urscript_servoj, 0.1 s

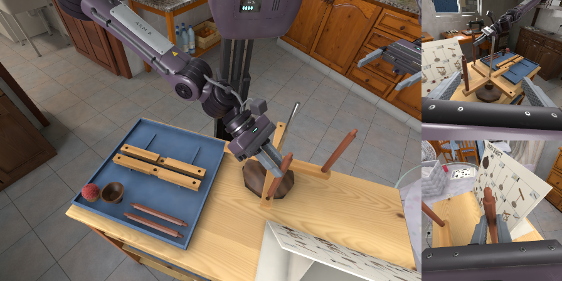R joints 97 48 -123 109 -2 -16 -86, 589 -47 273, 63 59 -50, 68 -73 0, 16. L joints 74 111 -94 119 -18 59 -126, 376 293 361, 30 -92 -26, -95 -31 0, 110. Torso joints 885. Base. Camera 830 -241 690, -63 9 -77, 13 99 1
servoj([1.6949, 0.8432, -2.1524, 1.9063, -0.0269, -0.2711, -1.5009]) # right
rq_move(219) # right
servoj([1.2857, 1.9402, -1.6397, 2.0773, -0.3153, 1.0267, -2.1905]) # left
rq_move(0) # left
set_torso([0.885])
set_base([0.000, 0.000, 0.0000])

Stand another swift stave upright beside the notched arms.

servoj([1.6882, 0.8413, -2.1542, 1.9013, -0.0189, -0.2701, -1.5067]) # right
rq_move(255) # right
set_base([0.000, 0.000, -0.0001])
